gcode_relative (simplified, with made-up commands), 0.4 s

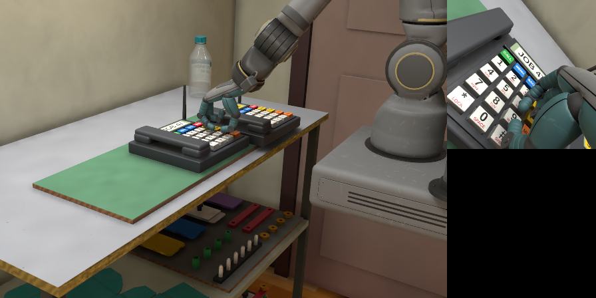R 384 159 755, 0 0 -100, 100 1 0, 6, tips 15 26 91, 15 52 92, 5 37 61. Base. Camera -121 992 1094, 47 -80 -36, -85 -52 4

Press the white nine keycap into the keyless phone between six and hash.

G91 G1 X-0.2 Y0.4 Z-7.5 A0.0 B0.0 C0.0 S0.0
M100 (thumb) 0.0 1.3 0.0
M100 (index) 1.0 -4.4 0.1
